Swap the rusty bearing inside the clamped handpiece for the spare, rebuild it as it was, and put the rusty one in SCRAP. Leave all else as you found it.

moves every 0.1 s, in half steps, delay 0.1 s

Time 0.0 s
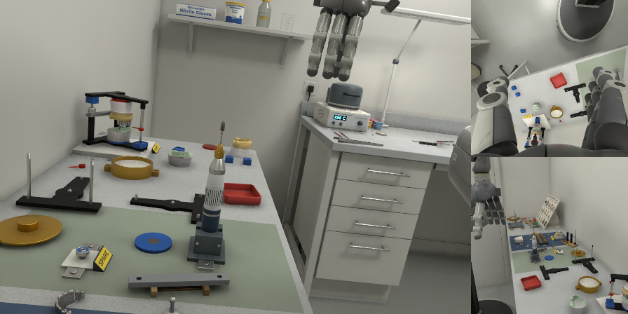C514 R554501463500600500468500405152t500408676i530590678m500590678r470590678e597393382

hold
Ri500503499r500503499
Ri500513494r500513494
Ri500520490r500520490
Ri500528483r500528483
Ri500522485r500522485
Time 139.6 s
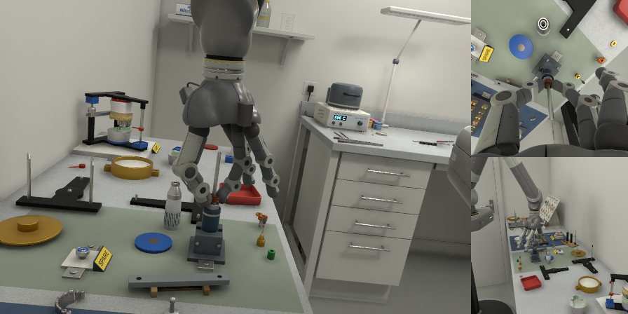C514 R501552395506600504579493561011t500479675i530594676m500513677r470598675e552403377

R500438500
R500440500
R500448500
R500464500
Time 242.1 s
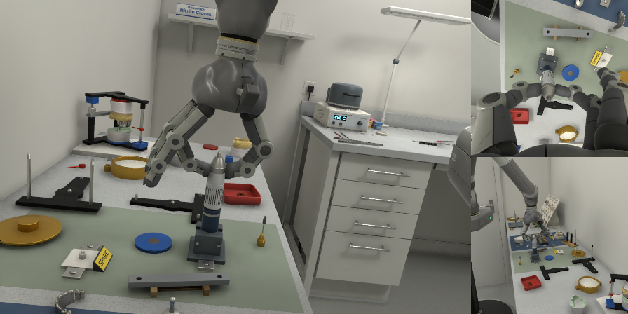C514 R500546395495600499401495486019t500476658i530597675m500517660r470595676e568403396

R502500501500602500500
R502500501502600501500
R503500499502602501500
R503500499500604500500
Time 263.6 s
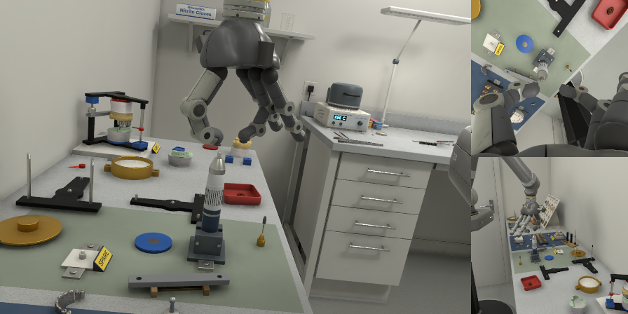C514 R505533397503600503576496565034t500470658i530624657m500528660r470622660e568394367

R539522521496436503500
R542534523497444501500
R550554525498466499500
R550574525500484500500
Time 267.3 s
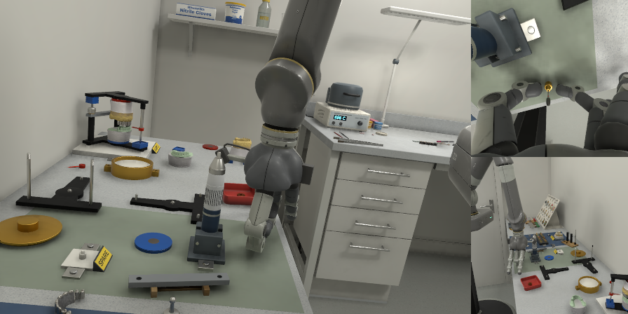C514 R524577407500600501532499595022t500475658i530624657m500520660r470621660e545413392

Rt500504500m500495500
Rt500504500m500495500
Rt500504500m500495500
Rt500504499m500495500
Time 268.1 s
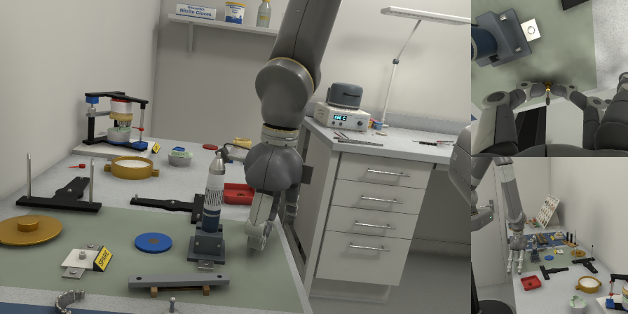C514 R523577407500600501532499595007t500482658i530624657m500512661r470621660e546413392

Rt500502499i500493506m500496498r500498502
Ri500492506m500497499r500498502
Ri500492506
Rr500498501
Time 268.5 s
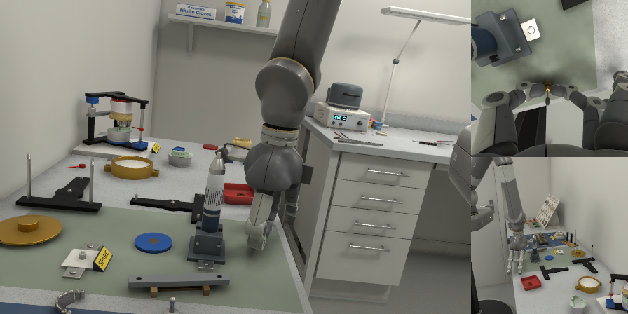C514 R524577407500600501532499595006t500481658i530618663m500511660r470619662e546413392

Rt500504499m500495498
Ri500499501r500501499
R500498500i500501500
R500494500i500501499r500506496
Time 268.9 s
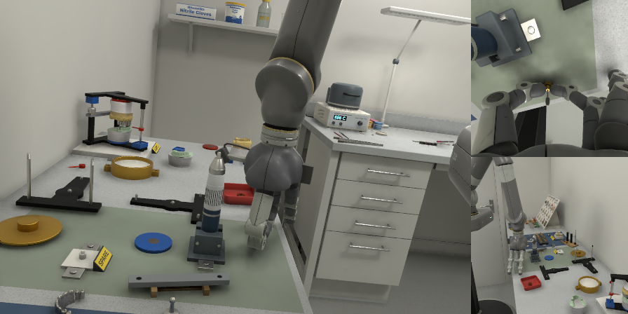C514 R524577407500600501532499595006t500482658i530612667m500511660r470612667e546413392

R500490500t500503498i500501499m500494497
R500486500t500504498i500503497m500493496r500503497
R498472499t500505498i500506496m500492496r500499500
R495448497t500505497i500506495m500491495r500496503
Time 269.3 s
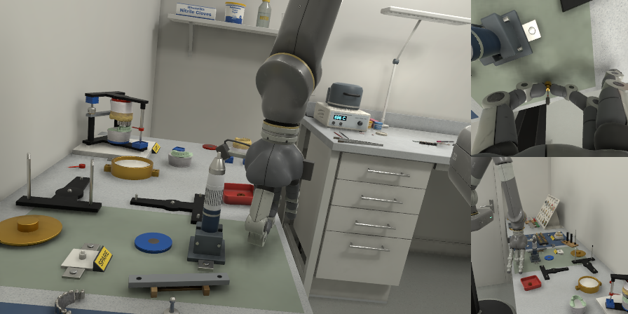C514 R523576407500600501532499595006t500482658i530610669m500511660r470617664e547411391

R486426492500496500500t500506497i500504497m500490495r500493505
R475414487500488500500i500499500m500490494r500492505
R467414484500466500500t500507496i500495503m500489494
R466422484498436499500i500494504m500488493r500495503
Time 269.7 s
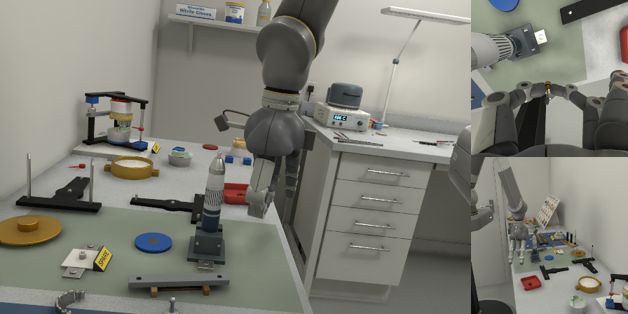C514 R520560405500600502528499596006t500482658i530615665m500511660r470610668e557402383

R466432484499416497500t500508496i500492505r500495503
R466440486500410500500i500492505m500487492r500494503
R466446484498410499500t500509495i500493504m500486492r500494503
R466448484498410499500i500494503m500485491r500495503e527492497
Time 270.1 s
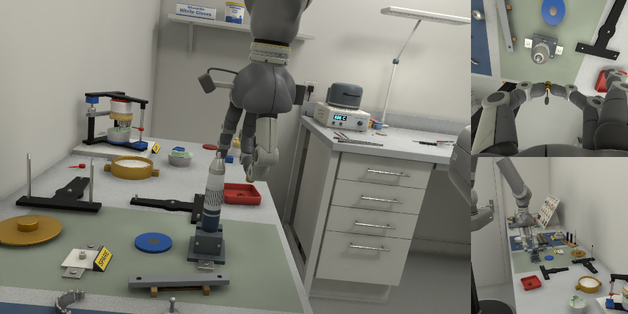C514 R513545402499600502472498596005t500482659i530606671m500511660r470604672e568396377

R464448483498410499500t500510495i500495503r500495503e524494497
R459446482500412500500i500494503r500496502e517494493
R459454480500424500500
R464470483500448500500t500510494r500497501
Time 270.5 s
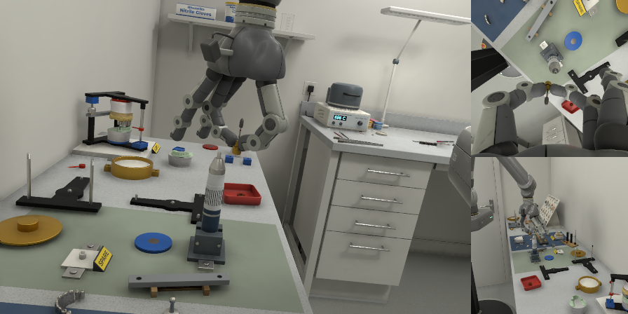C514 R506534398499600501422499563005t500482659i530600674m500511660r470598675e573394376

R476484489498470499500i500497501
R491494495
hold
hold
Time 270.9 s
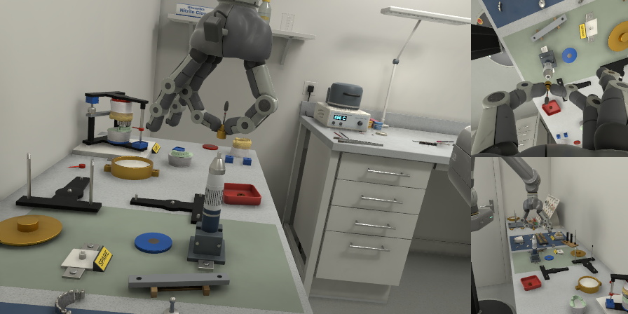C514 R499528395499600500405499532005t500482659i530595676m500511661r470595676e572394376

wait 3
R500500500
hold
hold
R499518502497500496500t500508496m500487493
R499534502497500494500t500506496m500490494
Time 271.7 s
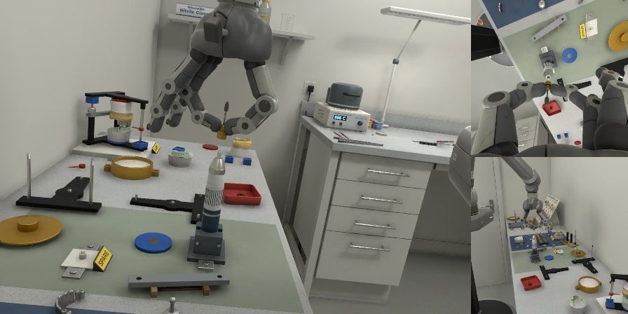C514 R500528395499600500405499533005t500482659i530595676m500511661r470595676e572394376

R496532503t500505497m500491495
R497518501498500499500t500504497m500492495
R501510498i500501500m500493496
R500510500t500503498i500503499m500494497r500502499
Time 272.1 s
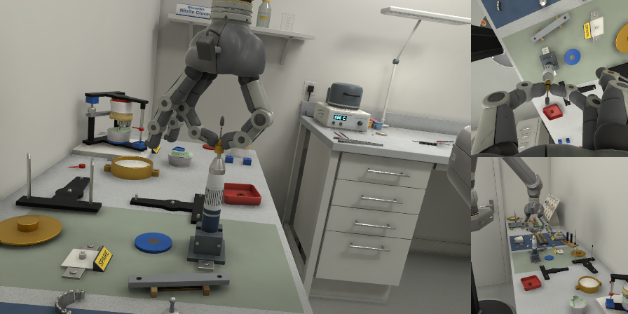C514 R499534395502600498406503533005t500482659i530595676m500511661r470595676e568397380

R500508500i500505498r500505498
R500502500i500506497m500495498r500507497
Ri500507496r500507497
Rt500503499i500506496m500496498r500506497
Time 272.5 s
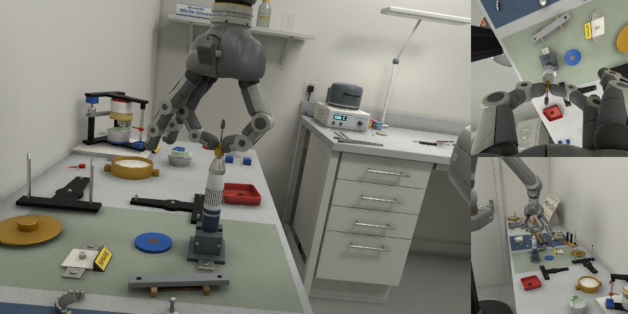C514 R499535395502600498406502533006t500482658i530599674m500510660r470599674e567398381

Ri500505497r500505497
Ri500504498r500504497
Ri500504498r500504498
hold
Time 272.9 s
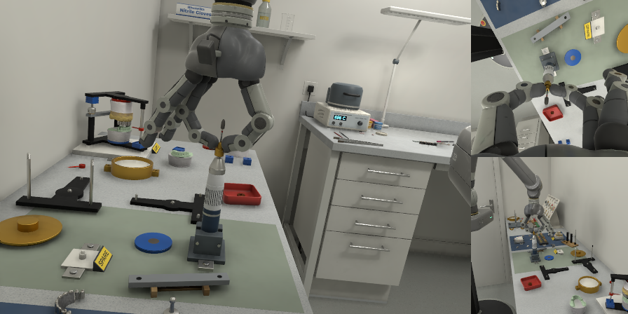C514 R499535395502600498406503533006t500482658i530606670m500510660r470606671e567398381

R500502500500504500500i500502499r500502499
R500502500500524500500i500502499r500501499
R502502501500548500500
R502502501500576500500
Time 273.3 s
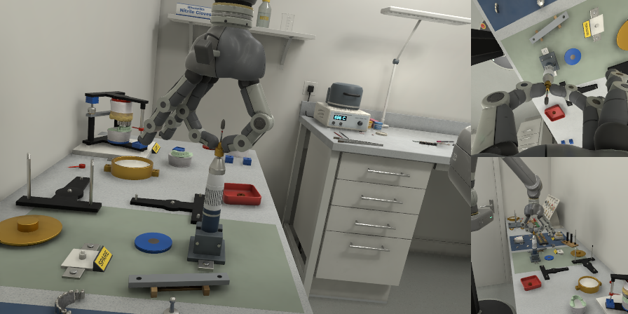C514 R499535395502600498407503536006t500482658i530609669m500510660r470609669e567397381

R502502501500600500500
R504502502500608500500
R504502502500606500500
R504502500500606500500
